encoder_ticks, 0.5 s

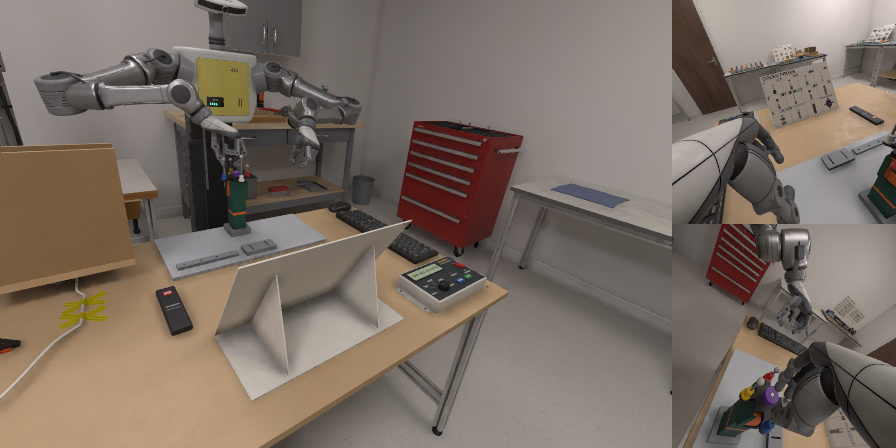R joints 49 64 -49 128 75 -56 -1, 558 -150 265, 9 4 -100, 34 94 6, 19, tips 16 33 134, 26 68 135, 6 68 135, -11 43 71. L joints 54 55 -68 128 32 -64 99, 596 80 245, 0 -41 -91, -100 0 0, 20, tips 15 -25 122, 17 -76 124, 7 -47 80, -11 -43 71. Torso joints 718. Base. Camera 1585 -525 557, -70 58 -42, 60 80 10
2601,2776,1491,3506,2907,1416,2035,19,16,33,134,26,68,135,6,68,135,-11,43,71,2665,2677,1276,3502,2409,1316,3176,20,15,-25,122,17,-76,124,7,-47,80,-11,-43,71,718,0,0,2048

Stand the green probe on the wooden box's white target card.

2652,2798,1527,3511,2982,1379,2089,34,15,25,134,26,77,135,6,77,135,-11,43,71,2665,2677,1276,3502,2408,1316,3176,21,16,-24,122,17,-77,123,7,-47,79,-10,-44,71,718,0,0,2048
